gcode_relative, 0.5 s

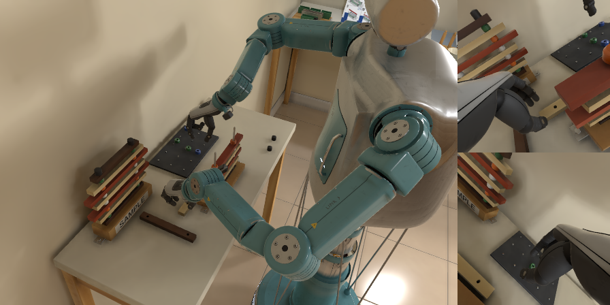R 499 -120 129, 1 7 -100, 98 -19 -1, 18, tips 15 24 124, 15 71 126, 6 43 74. L 512 102 51, -7 -23 -97, -95 32 0, 34, tips 15 -22 124, 22 -72 126, 4 -71 125. Camera 353 841 892, 4 -76 -65, -99 -10 6

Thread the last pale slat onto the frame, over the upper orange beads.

T1 G91 G1 X45.2 Y-60.1 Z-41.9 A13.2 B-3.3 C-14.1 S18.5
T2 G91 G1 X0.0 Y0.0 Z0.0 A0.0 B0.0 C0.0 S34.1
